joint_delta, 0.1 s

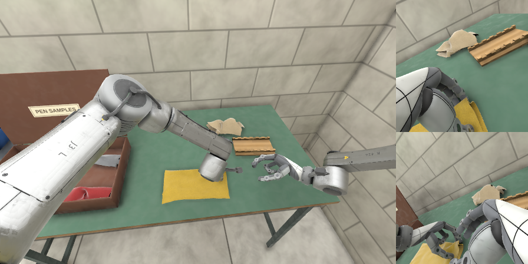R joints 59 80 -111 96 -126 -41 -85, 489 -288 937, -1 93 -38, 100 1 0, 45, tips 14 20 134, 25 81 136, 7 81 135, -11 43 71. L joints 94 4 -116 78 -134 46 -54, 561 -164 838, -2 -20 -98, -100 9 0, 39, tips 14 -23 134, 26 -78 136, 7 -79 135, -11 -44 71. Torso joints 804. Base. Camera 135 -12 1509, 72 -9 -69, -12 -99 0

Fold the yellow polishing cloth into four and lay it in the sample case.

R500500500500500500500501t500500500i500500500m500501500r500500500 L499500500499501499499490t501495500i500506500m500505500r500500500
